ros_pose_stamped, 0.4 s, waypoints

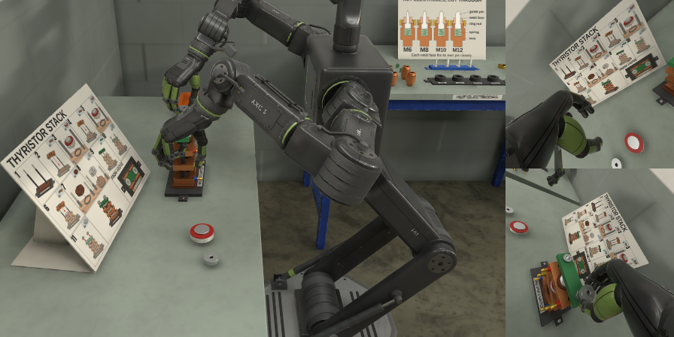R 432 -35 201, 4 -5 -100, 77 64 0, 25, tips 15 27 124, 21 68 125, 4 66 125, -12 63 122, -28 65 109. L 402 297 221, 0 0 -100, -100 3 0, 46, tips 15 -16 124, 24 -77 125, 6 -77 125, -10 -40 66, -22 -39 60. Base. Camera 290 1220 755, -3 -86 -51, -100 3 2
right_pose: {position: {x: 0.4317, y: -0.0353, z: 0.2007}, orientation: {x: 0.427, y: 0.904, z: -0.013, w: 0.030}}
right_gripper: {position: 0.0253}
right_thumb: {thumb_x: 0.0155, thumb_y: 0.0271, thumb_z: 0.1238}
right_index: {index_x: 0.0210, index_y: 0.0682, index_z: 0.1252}
right_middle: {middle_x: 0.0036, middle_y: 0.0665, middle_z: 0.1252}
right_ring: {ring_x: -0.0125, ring_y: 0.0630, ring_z: 0.1218}
right_little: {little_x: -0.0279, little_y: 0.0648, little_z: 0.1089}
left_pose: {position: {x: 0.4022, y: 0.2967, z: 0.2212}, orientation: {x: 0.695, y: -0.719, z: -0.001, w: 0.002}}
left_gripper: {position: 0.0457}
left_thumb: {thumb_x: 0.0152, thumb_y: -0.0161, thumb_z: 0.1240}
left_index: {index_x: 0.0236, index_y: -0.0770, index_z: 0.1252}
left_middle: {middle_x: 0.0058, middle_y: -0.0767, middle_z: 0.1248}
left_ring: {ring_x: -0.0099, ring_y: -0.0401, ring_z: 0.0660}
left_little: {little_x: -0.0217, little_y: -0.0391, little_z: 0.0598}
base: {forward: 0.0000, left: 0.0000, turn_left: 0.000}

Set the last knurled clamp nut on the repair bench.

right_pose: {position: {x: 0.4305, y: -0.0420, z: 0.2198}, orientation: {x: 0.389, y: 0.921, z: -0.013, w: 0.026}}
right_gripper: {position: 0.0105}
right_thumb: {thumb_x: 0.0155, thumb_y: 0.0433, thumb_z: 0.1187}
right_index: {index_x: 0.0209, index_y: 0.0565, index_z: 0.1222}
right_middle: {middle_x: 0.0041, middle_y: 0.0593, middle_z: 0.1231}
right_ring: {ring_x: -0.0125, ring_y: 0.0631, ring_z: 0.1218}
right_little: {little_x: -0.0279, little_y: 0.0649, little_z: 0.1089}
left_pose: {position: {x: 0.4051, y: 0.2693, z: 0.2211}, orientation: {x: 0.695, y: -0.719, z: -0.002, w: 0.002}}
left_gripper: {position: 0.0461}
left_thumb: {thumb_x: 0.0154, thumb_y: -0.0159, thumb_z: 0.1239}
left_index: {index_x: 0.0239, index_y: -0.0770, index_z: 0.1251}
left_middle: {middle_x: 0.0058, middle_y: -0.0764, middle_z: 0.1248}
left_ring: {ring_x: -0.0099, ring_y: -0.0401, ring_z: 0.0661}
left_little: {little_x: -0.0215, little_y: -0.0391, little_z: 0.0599}
